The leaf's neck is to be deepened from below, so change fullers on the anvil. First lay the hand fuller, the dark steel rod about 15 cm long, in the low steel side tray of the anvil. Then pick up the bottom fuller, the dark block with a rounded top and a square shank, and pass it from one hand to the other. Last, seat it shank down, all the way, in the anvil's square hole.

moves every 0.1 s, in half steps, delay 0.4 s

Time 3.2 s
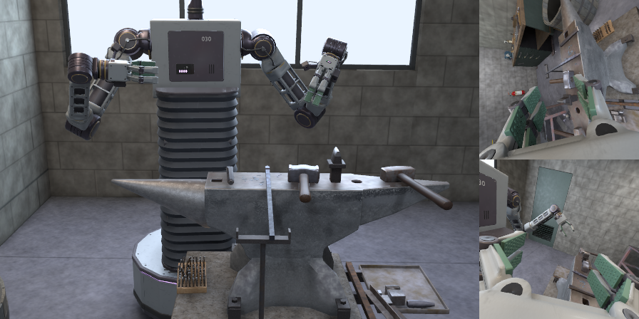C517 R437554656597507523523502403112e357611720 L561572660462557427494577563062e580609774

L443516474499522469500
L443514474497524470500
L443514474497524470500
L443516474499522469500
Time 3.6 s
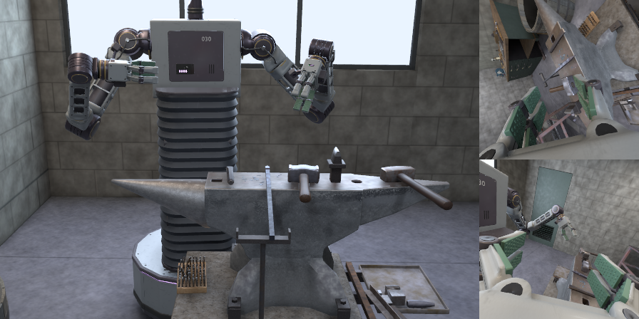C517 R437554656597507523523502403112e357611720 L548577653465566433525575561062e588602769

L444516476498522467500
L446516475499522469500
L443514474497522470500
L443514474497522470500
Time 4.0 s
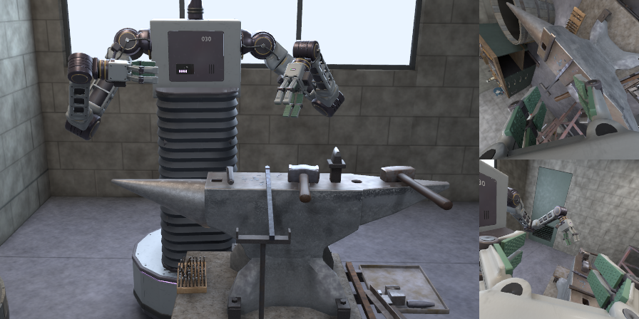C517 R437554656597507523523502403112e357611720 L537581648470572437549568555062e596593759

L443516474499522469500
L443516474499522469500
L442516474499524469500
L444516476499522469500
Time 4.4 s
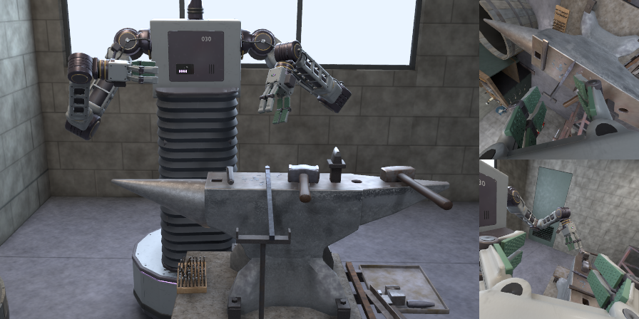C517 R437554656597507523523502403112e357611720 L526585643478577440571555544062e596588745

L443514474499522469500e463496428
L443516474499522469500e464490432
L446516475499522469500
L452520475499522469500
